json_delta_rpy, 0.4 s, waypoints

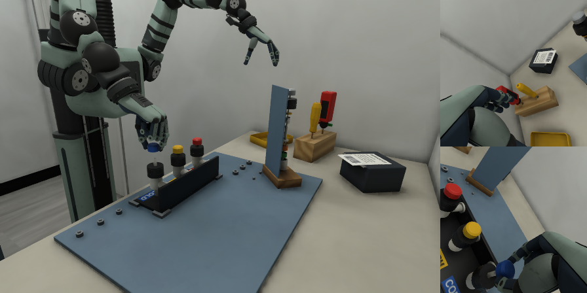R 406 -337 153, 0 1 -100, 100 -1 0, 12, tips 13 23 104, 13 56 105, 6 38 53, -8 35 47. L 570 115 319, 0 0 -100, -100 0 0, 81, tips 13 10 103, 18 -89 104, 3 -89 105, -11 -90 102. Base. Camera 691 -817 352, -25 91 -34, 96 27 2

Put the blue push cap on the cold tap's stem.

{"right": {"position": {"x": 0.5, "y": 0.3, "z": -22.2}, "rotation": {"roll": 0.1, "pitch": 0.0, "yaw": 0.0}, "grip": 0.00, "thumb": {"thumb_x": 0.7, "thumb_y": 9.0, "thumb_z": -2.0}, "index": {"index_x": 1.5, "index_y": -11.0, "index_z": -3.0}, "middle": {"middle_x": 0.0, "middle_y": -0.4, "middle_z": 0.4}, "ring": {"ring_x": 0.0, "ring_y": 0.0, "ring_z": -0.1}}, "left": {"position": {"x": 0.8, "y": 0.0, "z": -0.7}, "rotation": {"roll": -0.1, "pitch": 0.0, "yaw": 0.0}}}
